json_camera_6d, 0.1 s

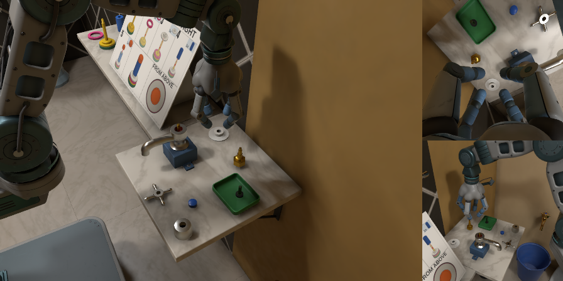R 16 -59 849, 2 71 70, -68 -51 53, 44, tips 0 -32 157, 31 0 157, 0 31 158, -31 0 158. Camera 705, 1 -72 -69
{"arm": {"position": [0.016, -0.059, 0.849], "rotation": [-0.730, 0.489, -0.478, -0.683, -0.506, 0.526], "gripper": 0.044, "thumb": [0.000, -0.032, 0.157], "index": [0.031, 0.000, 0.157], "middle": [0.000, 0.031, 0.158], "ring": [-0.031, 0.000, 0.158]}}

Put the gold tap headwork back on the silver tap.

{"arm": {"position": [0.048, -0.048, 0.851], "rotation": [-0.828, 0.394, -0.399, -0.561, -0.574, 0.597], "gripper": 0.044, "thumb": [0.000, -0.031, 0.158], "index": [0.032, 0.000, 0.157], "middle": [0.000, 0.031, 0.158], "ring": [-0.031, 0.000, 0.158]}}
